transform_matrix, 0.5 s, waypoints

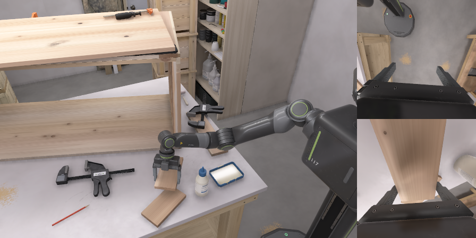R 675 -364 1001, 13 24 -96, -83 55 2, 99. L 311 320 1285, 0 0 -100, 0 100 0, 110. Camera 928 413 1998, -30 -73 -62, -92 39 -2
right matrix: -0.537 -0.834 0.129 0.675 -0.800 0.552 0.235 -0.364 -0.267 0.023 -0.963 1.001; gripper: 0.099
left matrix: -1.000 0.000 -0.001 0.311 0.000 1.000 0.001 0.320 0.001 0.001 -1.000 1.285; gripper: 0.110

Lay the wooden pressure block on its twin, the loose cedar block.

right matrix: -0.821 -0.529 0.215 0.756 -0.511 0.849 0.135 -0.281 -0.254 0.001 -0.967 1.004; gripper: 0.089
left matrix: -1.000 0.000 0.000 0.311 0.000 1.000 -0.001 0.321 0.000 -0.001 -1.000 1.285
